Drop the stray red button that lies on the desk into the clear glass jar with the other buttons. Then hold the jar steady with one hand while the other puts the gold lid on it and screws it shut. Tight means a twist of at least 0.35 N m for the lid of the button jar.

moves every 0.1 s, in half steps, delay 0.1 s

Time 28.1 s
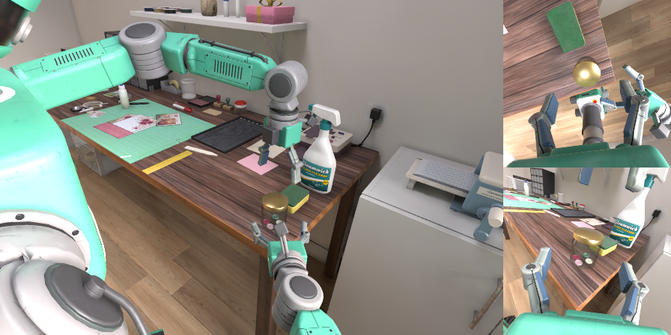C531 R520618376495512599600500505101e533599239 L519591397500600500567500426094e439529427

hold
hold
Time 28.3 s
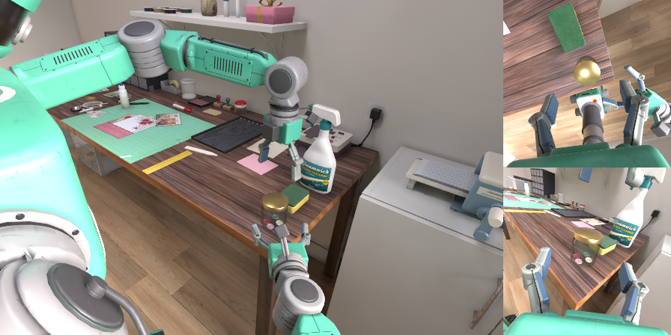C531 R520618375495512599600500505101e533598239 L519590397500600500567500426094e439529427

hold
hold
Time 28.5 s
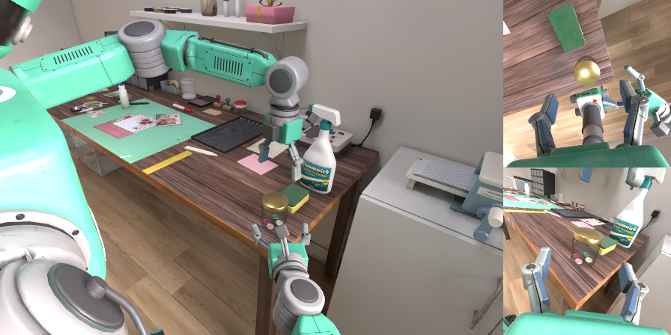C531 R520618375495512599600500505101e533599239 L519590397500600500567500426094e439529427

hold
hold
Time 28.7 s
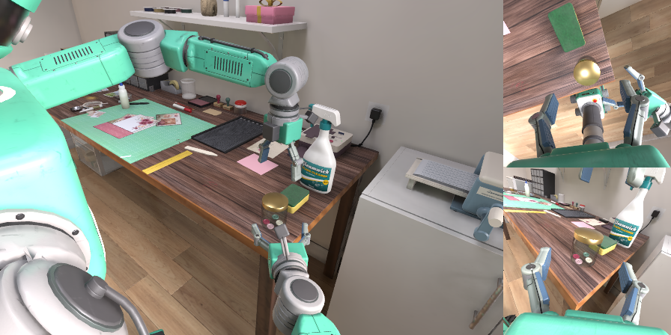C531 R520618375495512599600500505101e533599239 L519590397500600500567500426094e439529427

hold
hold
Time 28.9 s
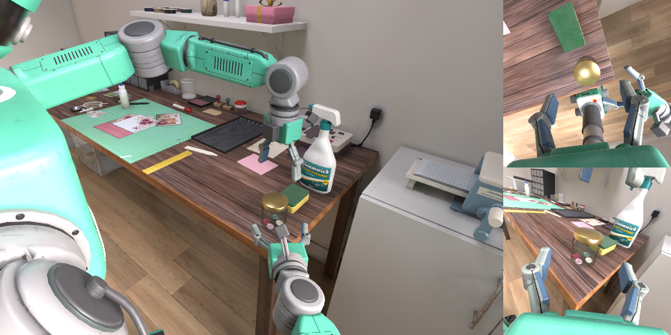C531 R520618375495512599600500505101e533599239 L519590397500600500567500426094e439529427

hold
hold
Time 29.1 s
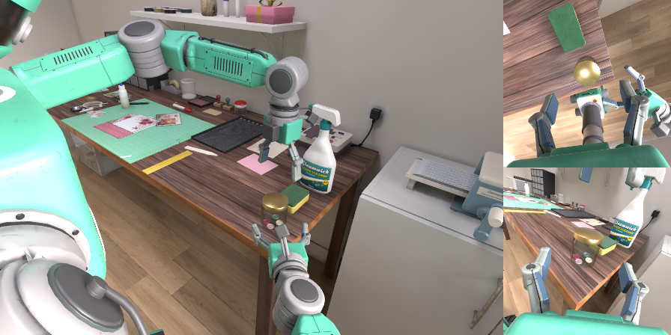C531 R520618375495512599600500505101e533599239 L519590397500600500567500426094e439529427

done
